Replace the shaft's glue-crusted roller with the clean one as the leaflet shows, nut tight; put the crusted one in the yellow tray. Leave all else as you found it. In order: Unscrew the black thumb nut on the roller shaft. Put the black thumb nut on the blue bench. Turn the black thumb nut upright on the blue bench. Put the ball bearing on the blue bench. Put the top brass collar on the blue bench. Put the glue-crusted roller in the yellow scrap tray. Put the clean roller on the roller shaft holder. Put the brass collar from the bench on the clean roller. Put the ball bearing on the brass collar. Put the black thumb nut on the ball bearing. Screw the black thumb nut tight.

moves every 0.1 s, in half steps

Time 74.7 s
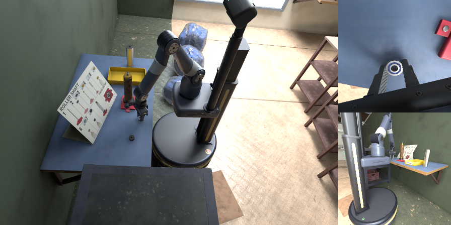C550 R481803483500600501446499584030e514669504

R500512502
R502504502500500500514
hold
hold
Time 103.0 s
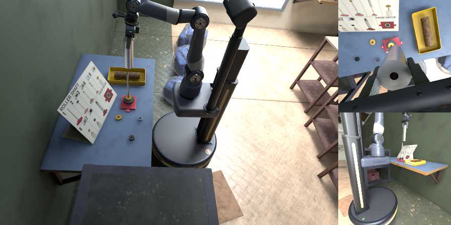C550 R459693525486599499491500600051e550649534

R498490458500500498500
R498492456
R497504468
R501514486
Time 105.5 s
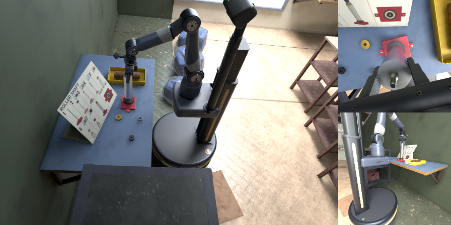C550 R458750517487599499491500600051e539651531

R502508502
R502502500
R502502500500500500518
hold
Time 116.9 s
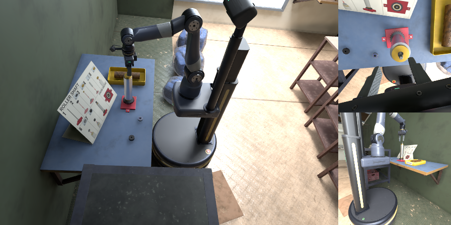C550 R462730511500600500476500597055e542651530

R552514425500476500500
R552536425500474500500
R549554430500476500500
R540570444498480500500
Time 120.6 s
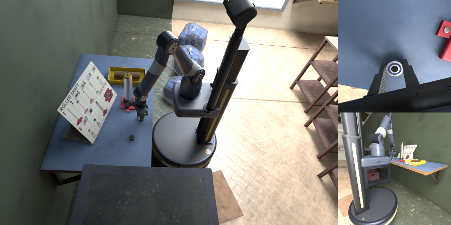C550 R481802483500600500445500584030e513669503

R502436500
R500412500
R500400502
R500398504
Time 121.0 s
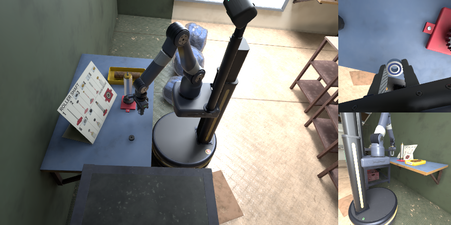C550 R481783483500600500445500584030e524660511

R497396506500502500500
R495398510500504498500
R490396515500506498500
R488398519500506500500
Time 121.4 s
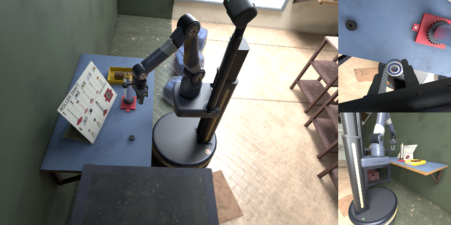C550 R479760485500600500448500586030e537653520

R483402527500508500500
R479404534500512500500
R471412545500516500500
R465420555502518500500
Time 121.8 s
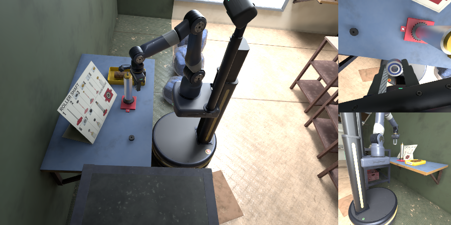C550 R474740494500600500457500590030e545650527

R455434566502522500500
R451450574500526500500
R448470577500526500500
R450484576502524500500
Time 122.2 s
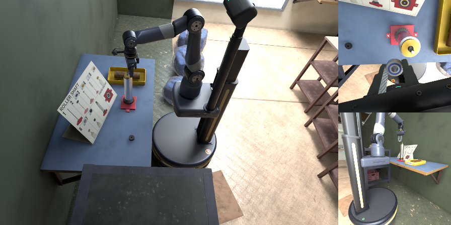C550 R463730509500600500474500597030e543650530

R462494559502518500500
R476498540500512500500
R488500519
hold
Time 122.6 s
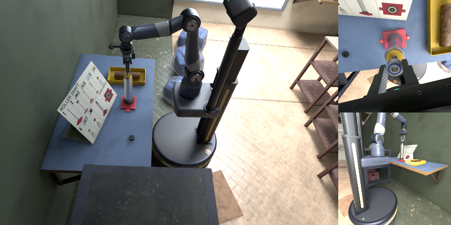C550 R459730517500600500482500598030e539651531

hold
hold
R502512502
R502524502
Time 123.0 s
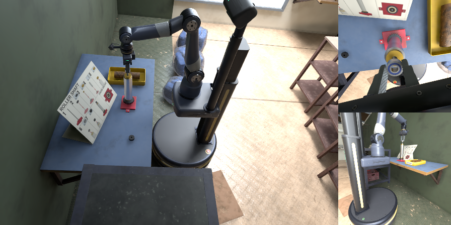C550 R459732517500600500482500598030e539651531

R502534500
R500534500
R500528502
R502520502
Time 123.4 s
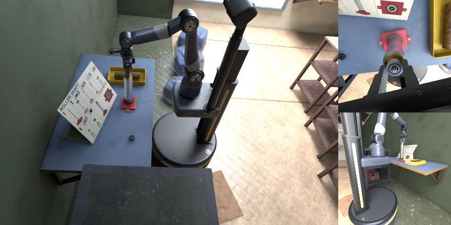C550 R459739517500600500482500598030e537652531

R502510500
R502504500500500500516
hold
hold
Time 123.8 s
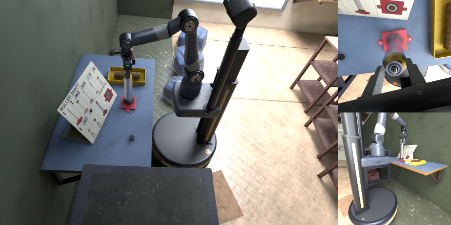C550 R459740517500600500482500598046e536652530

hold
hold
hold
R500482502500500500510
R500464500
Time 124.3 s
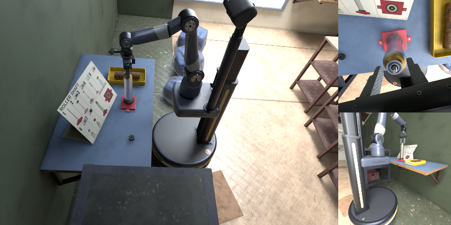C550 R459737517500600500482500598053e537652531

R503452490500498500500
R507450475500492500500
R512466443500484500500
R517488413500476500500
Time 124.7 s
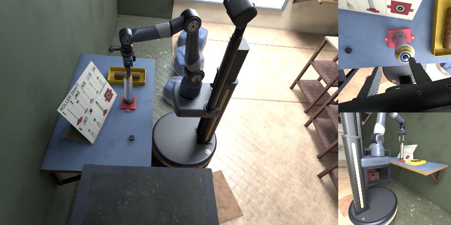C550 R460729507500600500473500596056e539651530

R518502397500472500500
R520506393500470500500
R521512391500470500500
R520520393498472500500
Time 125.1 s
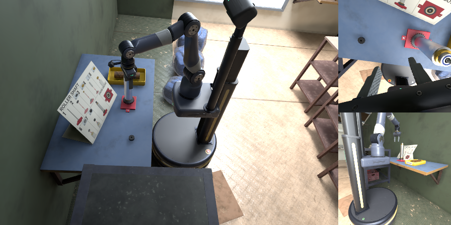C550 R464731484500600501453499588056e537652523

R520530399498474500500
R518542401498474500500
R517554407498478500500
R516564415498480500500
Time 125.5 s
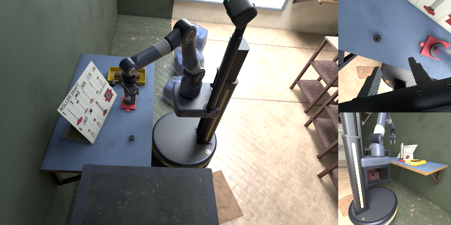C550 R468741462500600501438499578056e532656513

R515574425498482500500
R512584437498486500500
R511594449498488500500
R508598461500492500500
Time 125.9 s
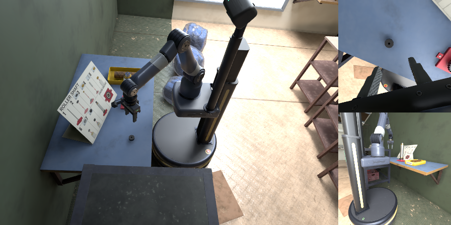C550 R471761449500600501430500571056e526663501

R505602472500494502500
R506604480498494502500
R505602488
R503598494498498500500
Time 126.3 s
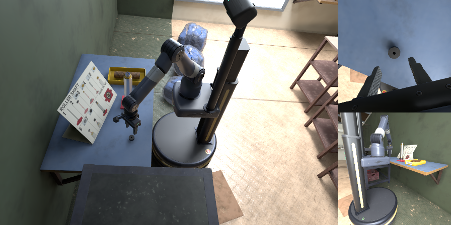C550 R471781444500600501427500569056e519672492

R500574498
R500544502
R502520502
hold
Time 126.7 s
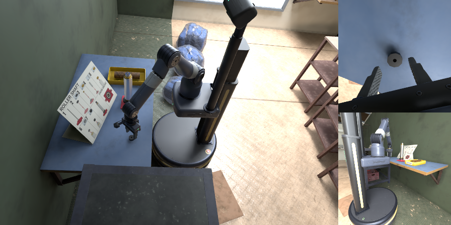C550 R471793444500600500427500568056e515677488

R502498502
hold
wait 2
R500508500
R500520500500500500496
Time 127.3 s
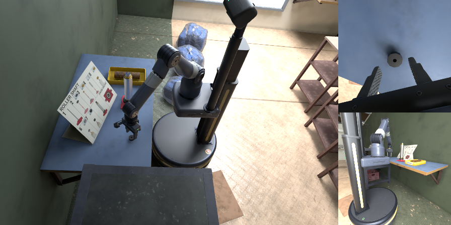C550 R471794444500600500427500568056e515677488

R500530502
R500534502500500500496
R500532502
R502522502
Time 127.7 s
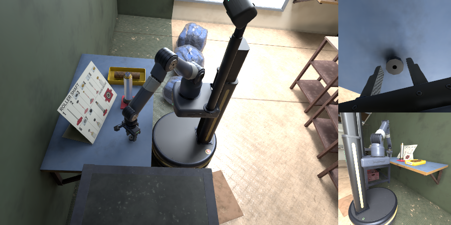C550 R471801444500600500427500568048e512681485

R502512502
hold
hold
R502498502500500500460
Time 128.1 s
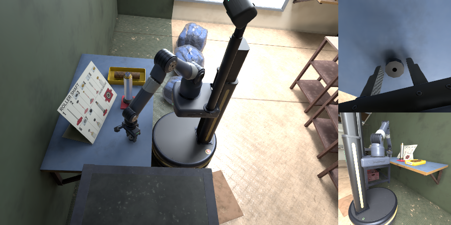C550 R471803444500600500427500568048e512682485

R502498502500500500460
R502498500500500500460
R500498500500500500462
hold
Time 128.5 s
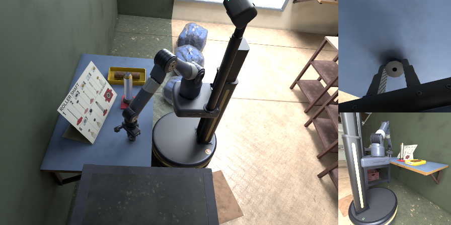C550 R471803444500600500427500568032e512683484

hold
R502498502
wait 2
R500482502500490502500
R500460502500478502500
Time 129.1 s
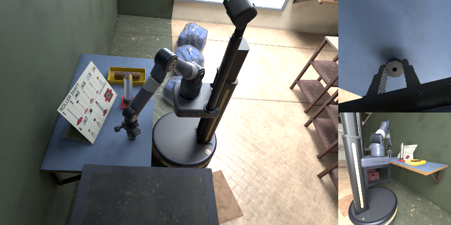C550 R471800444500600500423499564032e512682485

R502432500500464500500
R502408500500448498500
R500394504500440498500
R499390506500438500500
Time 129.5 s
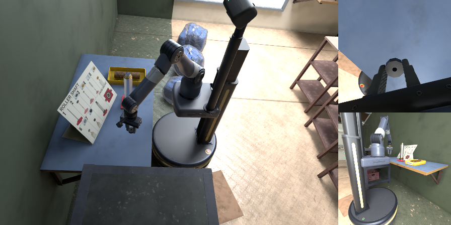C550 R471780444500600500404500529032e518672491

R499392512498436500500
R498394518500434500500
R495396528500432500500
R494396538500430500500
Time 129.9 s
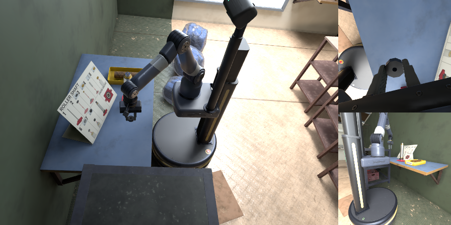C550 R470757449499600500402499479032e525663500

R491402551500430498500
R490410561500430498500
R489422571500432500500
R486432581500436500500
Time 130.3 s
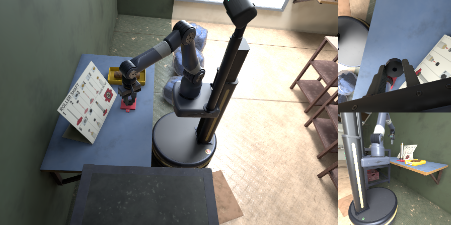C550 R468738463500600500426500433032e532657511

R485442593500440500500
R484454601500446500500
R484466605500452500500
R482478605500458500500
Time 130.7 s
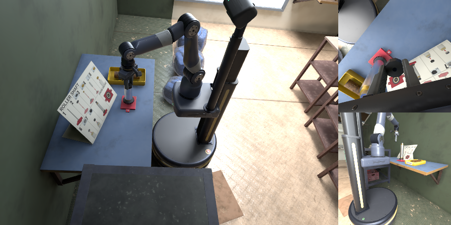C550 R464729484500600499457499410032e537653521

R482488607500464500500
R481494609502470502500
R482498607502474502500
R484500601500476500500
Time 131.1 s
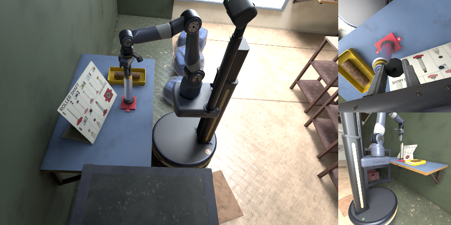C550 R460728507500600499478499402032e540651528

R489502575500482500500
R491502549502490500500
R496500524502496500500
hold
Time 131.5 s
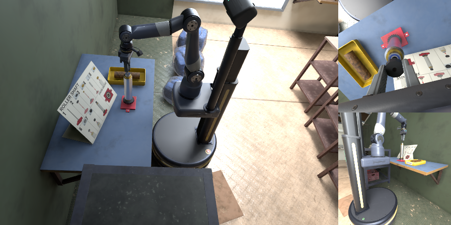C550 R459729517500600500485500401032e539651531

hold
hold
R502508500
R504516500
R502518500
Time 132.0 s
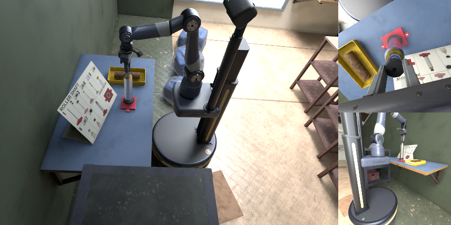C550 R459730517500600500485500401032e539651531

R502518500
R502514500
R502512500
hold
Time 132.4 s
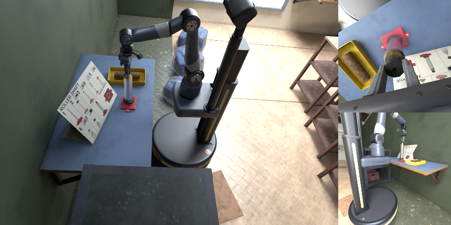C550 R459734516500600500485500401032e538651531

R502502500
hold
hold
R502502500500538500500
R502502500500578500500
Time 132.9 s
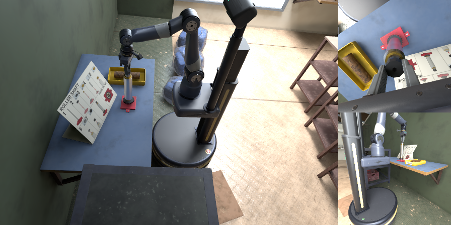C550 R459734516499600500474500403032e539651531

R502502500500600500500
R502502500500610500500
R502502500500612500500
R502502502500612500500
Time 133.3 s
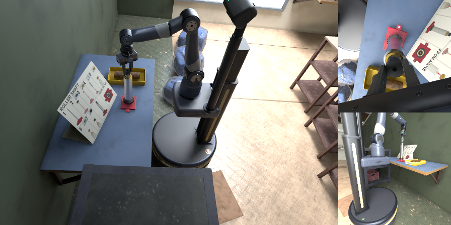C550 R459734516499600500413499451032e539651531

R504502502500610498500
R504502502500612498500
R504502502500612498500
R504502502500612498500
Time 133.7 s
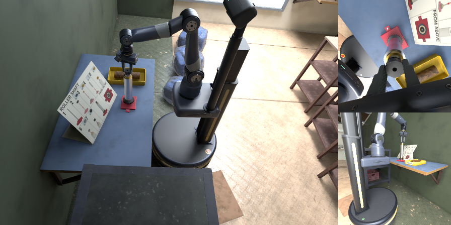C550 R459734516499600500405499531032e539651531

R504502500502612498500
R504502500500610498500
R504502500500610498500
R504502500500612498500
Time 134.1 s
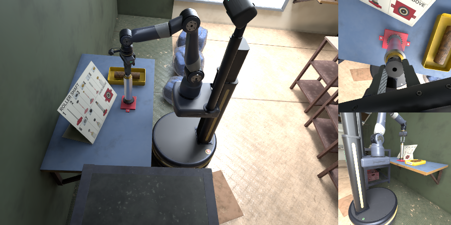C550 R458734516499600500449500586032e538651531

R504502500500612498500
R504502500500612498500
R504502500500612498500
R504502500500610498500
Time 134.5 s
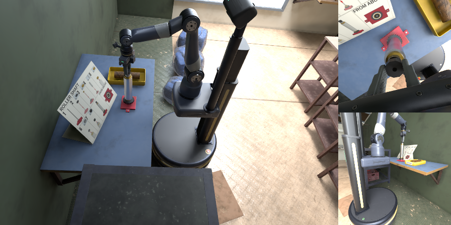C550 R458734517499600500540500591032e538651531

R504502500500612498500
R504502500500612498500
R504502500500612498500
R504502500500614498500
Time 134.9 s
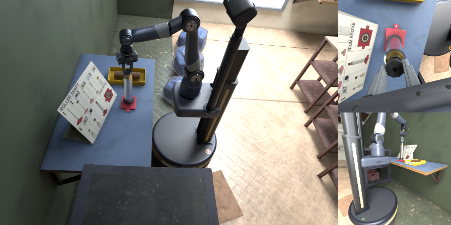C550 R459734517499600500595500532032e538651531

R504502500500614498500
R504502500500610498500
R504502500500612498500
R504502500500608498500
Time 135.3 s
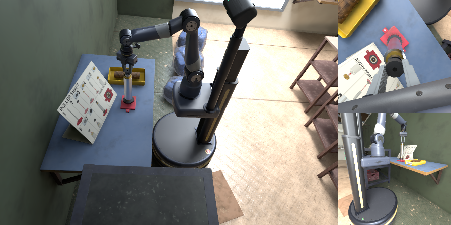C550 R459734517500600500587500450032e538651531

R504502500500592498500
R502502500500572498510
R502502500500540498500
R502500500500514500500
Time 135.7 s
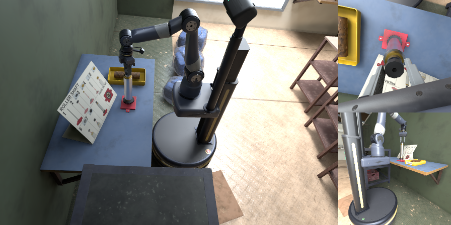C550 R459735516500600500550500413042e538651531

hold
hold
hold
R500500502500460500500
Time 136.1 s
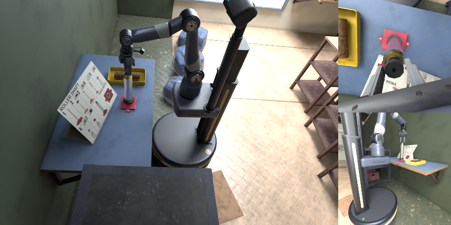C550 R459735516500600500552500415042e538651531

R500500502498420500500
R502498502498400500500
R502498500500394500500
R502500500500392500500
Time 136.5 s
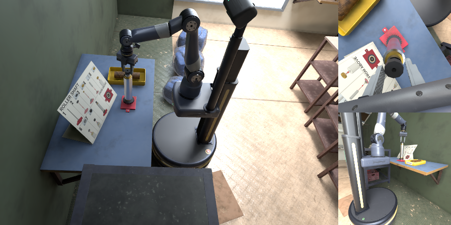C550 R459735516500600500596500474042e538651531

R500500502498390500500
R500498502498388500500
R500498500500390500500
R502500500500390500500
